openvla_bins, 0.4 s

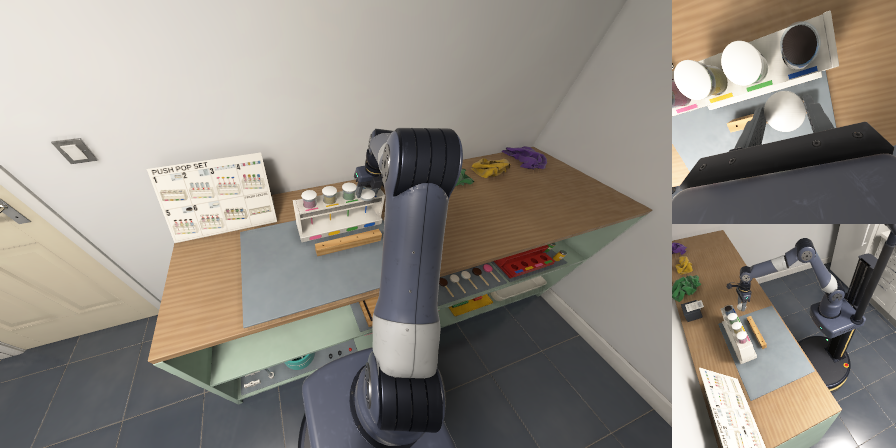R 113 -114 837, -8 49 87, 96 -21 21, 55. Base. Head -17 46. Camera 744, 0 -70 -72

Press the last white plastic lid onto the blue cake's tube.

140 78 163 128 128 128 104 128 128 128 128 128
